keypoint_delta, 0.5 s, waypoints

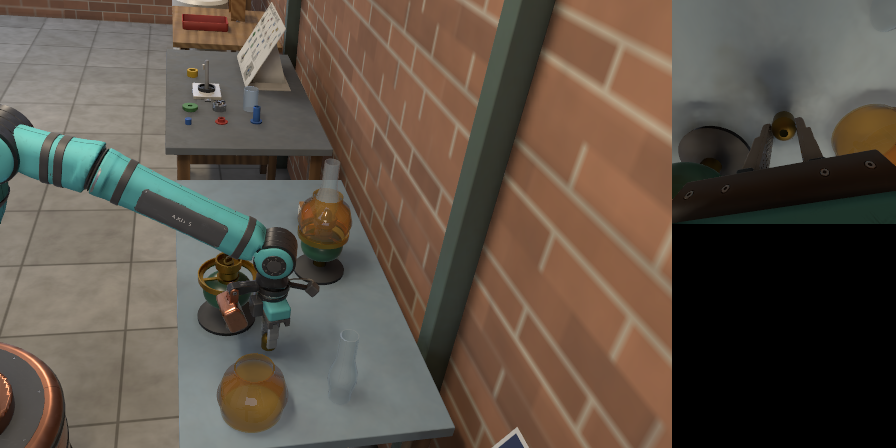R -35 949 1025, 0 100 0, 38 0 -92, 32. Camera 1001, 6 53 85, 99 -12 0

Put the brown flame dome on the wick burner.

R477343544503499464497499537
